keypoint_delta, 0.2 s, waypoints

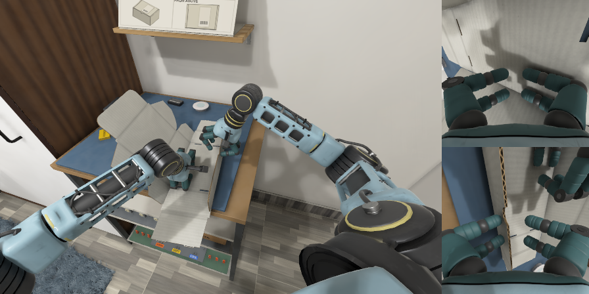R -20 442 457, -41 91 7, -90 -41 16, 29, tips 19 -25 111, 19 20 108, -19 20 109, -19 -25 111. L -114 488 403, 10 84 53, -15 54 -83, 17, tips 19 17 109, 19 -17 109, -19 -17 109, -19 17 109. Base. Head -33 43. Camera 506, 0 68 73, 100 0 0

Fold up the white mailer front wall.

R474514505470489506483484504t500504497i500499499m500499499r500502499 L500511498498503496501491510t500509505i500500500m500500500r500508504 B500500500
